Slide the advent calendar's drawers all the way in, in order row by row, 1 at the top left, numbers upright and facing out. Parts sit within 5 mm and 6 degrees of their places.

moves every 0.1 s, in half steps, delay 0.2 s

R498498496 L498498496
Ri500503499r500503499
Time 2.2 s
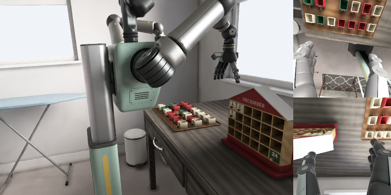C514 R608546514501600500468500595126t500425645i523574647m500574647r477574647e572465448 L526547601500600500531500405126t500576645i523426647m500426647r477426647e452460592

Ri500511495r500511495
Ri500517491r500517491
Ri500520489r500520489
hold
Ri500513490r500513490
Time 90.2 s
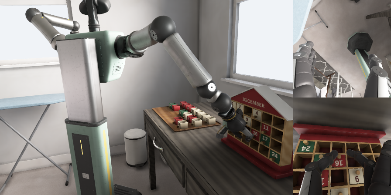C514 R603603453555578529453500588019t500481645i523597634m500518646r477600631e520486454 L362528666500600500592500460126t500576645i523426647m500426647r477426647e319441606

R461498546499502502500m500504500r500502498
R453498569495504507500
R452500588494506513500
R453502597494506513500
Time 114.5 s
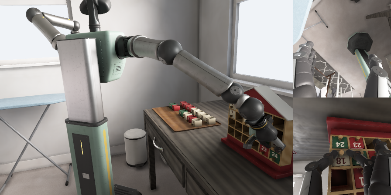C514 R619604429554579529453499588018t500481645i523580644m500517646r477583643e526508456 L362528666500600500592500460126t500576645i523426647m500426647r477426647e320441606

R472498495t500495500i500511493m500505500r500506495e473496486
R447498495i500510493m500505500r500504496e450482478
R436498526499502502500i500507494r500504496
R437498561498502503500i500504496r500505496
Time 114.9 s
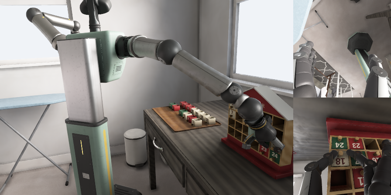C514 R616604429554579529454500589023t500478645i523596634m500520646r477594636e520506453 L363528666500600500592500460126t500576645i523426647m500426647r477426647e320441606

R449498589498502503500i500502498
R463502601498502503500i500504496
R471502606498502506500i500504496e488456499
R471502606498502506500r500504497e513442509
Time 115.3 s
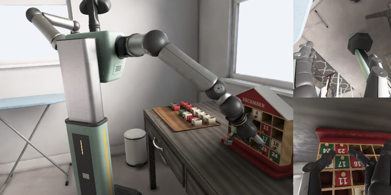C514 R603604442554580526455500590029t500476645i523599633m500522646r477595635e509495449 L362528666500600500592500460126t500576645i523426647m500426647r477426647e320441606

R470504608498502506500e535434519
R469504605498502506500r500504497e551438528
R468504607498502506500r500504496e563442536
R467504606498502506500i500504496e557454534
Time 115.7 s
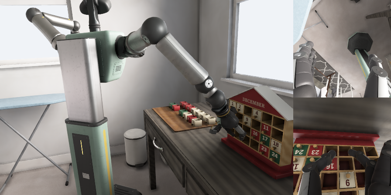C514 R597604465551583524457500590029t500476645i523598633m500522646r477599633e515482452 L362528666500600500592500460126t500576645i523426647m500426647r477426647e320441606

R468504604499502504500r500504497e539476524
R468502604498502503500e526490515
R470500601497502505500e525500513
R469500602498502506500i500506494r500501499
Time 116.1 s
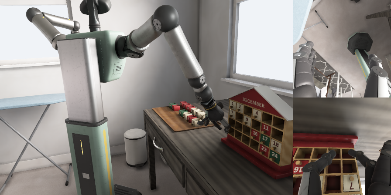C514 R590605488548585521459500591029t500476645i523598633m500522646r477600631e525475458 L363528666500600500592500460126t500576645i523426647m500426647r477426647e320441606

R470502603499502504500
R470502603498502503500
R470502603497502505500i500504496
R472502605498504506500
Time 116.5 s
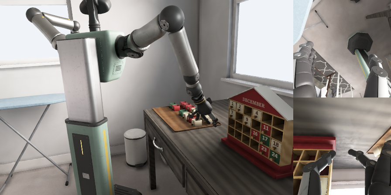C514 R583605511545587519461501592029t500476645i523599632m500522646r477602629e533477462 L362528666500600500592500460126t500576645i523426647m500426647r477426647e319441606

R473502603498504506500e561538539
R472502605498504506500e563544543
R472500605498504506500
R472500605497502505500i500504496
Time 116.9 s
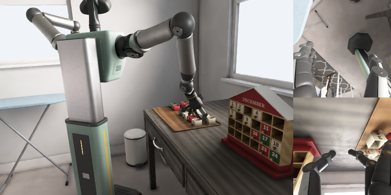C514 R577606531542589516463501593029t500476645i523599633m500522646r477602629e542482468 L362528666500600500592500460126t500576645i523426647m500426647r477426647e319441606

R472502605497502505500
R470500603498504506500
R472500602498504506500
R472500602497504505500i500504496
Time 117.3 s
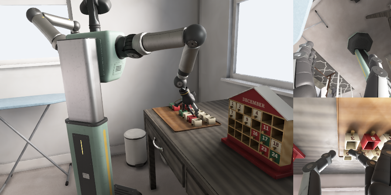C514 R570606557538591513465501594029t500476645i523598633m500522646r477602629e562497490 L363528666500600500592500460126t500576645i523426647m500426647r477426647e320441606

R472502602497504505500
R472502602497504505500e533542632
R470500603497504505500e523532632
R470500603499504504500i500504496e510524628
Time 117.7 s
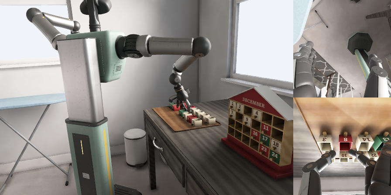C514 R564607579535593511467501594029t500476645i523598633m500522646r477602629e572508517 L363528666500600500592500460126t500576645i523426647m500426647r477426647e319441606

R470502601498504506500e501518619
R469500602498504506500e495496625
R470500601498502506500e485478625
R473500600499502504500i500504496e475470621
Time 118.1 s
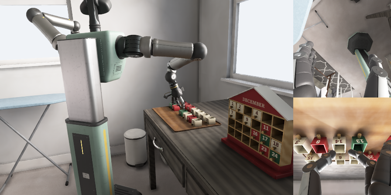C514 R558607602531595508470502595029t500476645i523598633m500522646r477602629e572511544 L362528666500600500592500460126t500576645i523426647m500426647r477426647e319441605

R473500603499502504500e468476614
R472500602498504506500e460484608
R472500602498504506500e458490597
R473502600499502504500e452504588
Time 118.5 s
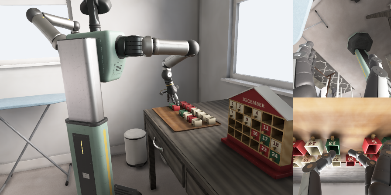C514 R552608625528596506472502596029t500476645i523597634m500522646r477602629e565505569 L362528667500600500592500460126t500576645i523426647m500426647r477426647e319441606

R472500602499502504500i500504496e446510586
R472502597498502506500e441510579
R474508594500502507500e437514578
R478514582501504506500
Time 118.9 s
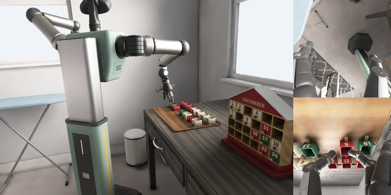C514 R546608645525597504474503596029t500476645i523597634m500522646r477602629e557506584 L362528667500600500592500460126t500576645i523426647m500426647r477426647e319441605

R485528550
R494534523i500504497
R501526503
R502508497
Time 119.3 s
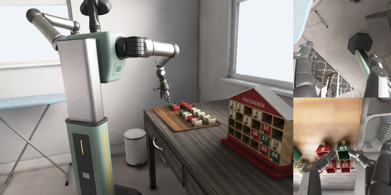C514 R541613663521598503476503597029t500476645i523597634m500522646r477602629e543511598 L362528667500600500592500460126t500576645i523426647m500426647r477426647e319441605

Ri500504496
hold
Ri500504497
hold
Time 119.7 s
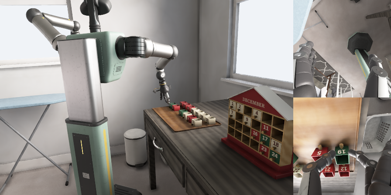C514 R541615663521598503476502597029t500476645i523600632m500522646r477602629e543512598 L362528666500600500592500460126t500576645i523426647m500426647r477426647e319441605

hold
R502500497
hold
hold
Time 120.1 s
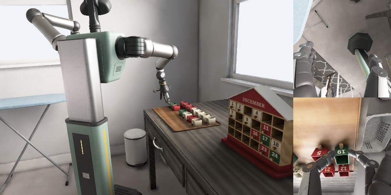C514 R541615663521598503475502597029t500476645i523603629m500522646r477602629e543512598 L362528667500600500592500460126t500576645i523426647m500426647r477426647e319441605

hold
R512526493500498500500t500503500m500497500
R522552493501496503500t500505500m500495500
R519554494
R509538497t500505500m500495500
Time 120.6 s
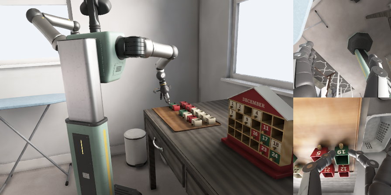C514 R542617663521598503475502597028t500476645i523603629m500522646r477602629e543513598 L362528667500600500592500460126t500576645i523426647m500426647r477426647e319441605

R501520498t500505500m500495500
Rt500505500m500495500
Rt500505500m500496500
Rt500505500m500496500
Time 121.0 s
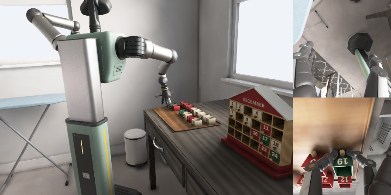C514 R545626663520598504474502596016t500482645i523603629m500515646r477602629e541518598 L362528667500600500592500460126t500576645i523426647m500426647r477426647e319441605

Rt500505500m500496500
Rt500501500m500499500
Rt500508497i500497503m500488495r500498502
R502500497t500516492i500494505m500475487r500494505
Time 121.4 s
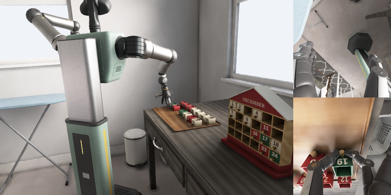C514 R544626663520598504474502596009t500486645i523603629m500513647r477602629e541518598 L362528666500600500592500460126t500576645i523426647m500426647r477426647e319441605

R502492497t500522488m500467480
R501482498t500519490i500494505m500472484r500494505
R501484498t500513494i500494505m500480490r500494505
R499492497t500509497i500494505m500486494r500493505
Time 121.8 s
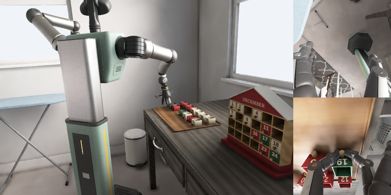C514 R545625663520598504474502596006t500487644i523598633m500511646r477597634e542518598 L362528667500600500592500460126t500576645i523426647m500426647r477426647e319441605

Ri500493505
Rm500485494r500495503
R501494498t500510496r500495503
R499476497i500496502r500494503
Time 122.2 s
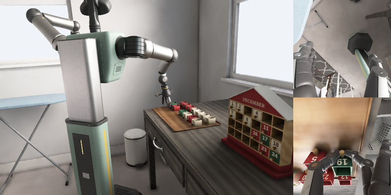C514 R545624663520598504474502596007t500487645i523591639m500511646r477590639e542517598 L362528666500600500592500460126t500576645i523426647m500426647r477426647e319441605

R502454494
R505438479i500496503r500495503e526460484
R511434456i500495503r500495503e540454469
R515454428499498497500
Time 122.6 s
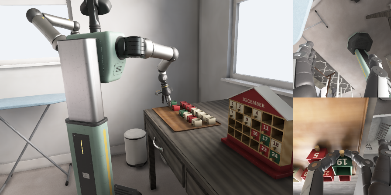C514 R545619663520598504474502596007t500487645i523587641m500511646r477584642e544514597 L362528667500600500592500460126t500576645i523426647m500426647r477426647e319441605

R521480403501498496500t500512495i500501499m500482492r500498501
R522496394502498497500t500515493i500501499m500479489
R524502390499496497500t500513494i500499500m500481491
R522504394499496497500t500510496m500485494r500499500
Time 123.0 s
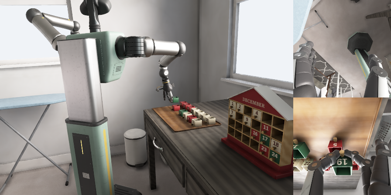C514 R548609646522597505473502596007t500487645i523584643m500511646r477580645e559507580 L362528667500600500592500460126t500576645i523426647m500426647r477426647e319441605

R519504394499498497500i500497501e539492418
R519504394499498497500i500497501e534494414
R520504393499498497500i500497501m500485493r500498500e530496409
R520506393499498497500e524498408
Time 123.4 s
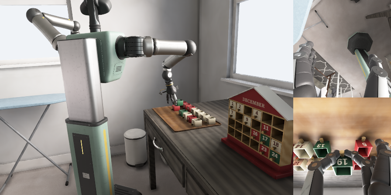C514 R553610622524597506470502595007t500487645i523581644m500511646r477579645e569505561 L362528666500600500592500460126t500576645i523426647m500426647r477426647e319441605

R520504393501498496500e519500401
R521504395501496496500e513502395
R520506393e506500388
R520504393501498498500e495494383
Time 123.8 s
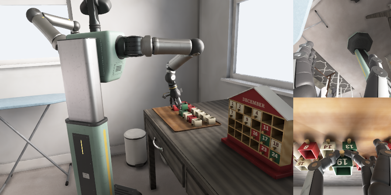C514 R557611602526596507469502595007t500487645i523579645m500511646r477577645e572505545 L362528666500600500592500460126t500576645i523426647m500426647r477426647e319441605

R520504393499498497500e487498377
R520504393501498496500
R520504393501496496500
R519504394e451490367
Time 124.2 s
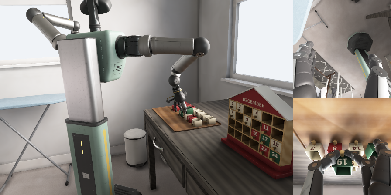C514 R562613576528596508467502594007t500487645i523579645m500511646r477577645e570505511 L362528666500600500592500460126t500576645i523426647m500426647r477426647e319440606

R520504393502498497500
R517506393502496497500
R518504389
R519504394502496497500e412474401
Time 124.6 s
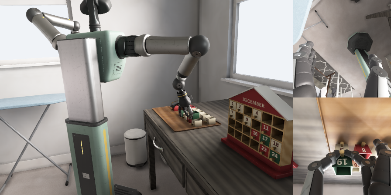C514 R567614553530595509465502594007t500487645i523579645m500511646r477577645e557502482 L363528666500600500592500460126t500576645i523426647m500426647r477426647e319441606

R520504393e411472415
R518504391501496496500e417472431
R518504391501496496500e420472443
R520504393501496496500e428472456
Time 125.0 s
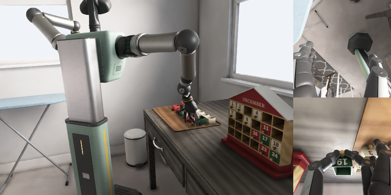C514 R572616530532594511463502593007t500487645i523579645m500511646r477577645e539496463 L362528666500600500592500460126t500576645i523426647m500426647r477426647e320441606

R522504394502496497500e439478468
R523504395e453476477
R523504399502498497500e482466495
R527504407501498496500
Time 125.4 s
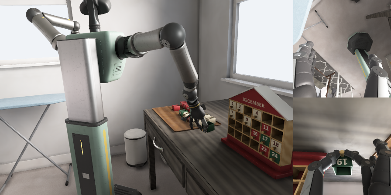C514 R576617507534593513461502592007t500487645i523579645m500511646r477577645e525490456 L362528666500600500592500460126t500576645i523426647m500426647r477426647e320441606

R531502422499498497500
R536502454
R537500482
R523498499
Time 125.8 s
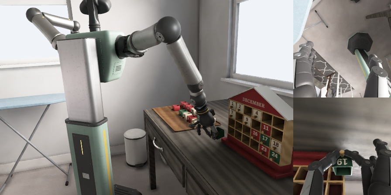C514 R583618488536592514459502591007t500487645i523579645m500511646r477577645e525486456 L362528666500600500592500460126t500576645i523426647m500426647r477426647e319441606

hold
hold
hold
hold
